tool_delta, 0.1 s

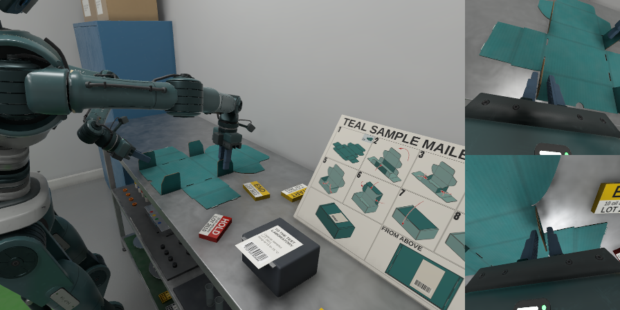R -35 430 915, -13 99 -9, 56 0 -83, 19. L -321 429 973, 64 64 44, 57 -1 -82, 20. Base. Camera 474, 0 40 92, 100 1 0

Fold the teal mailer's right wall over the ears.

R501500500500500500481 L500500500500500500481
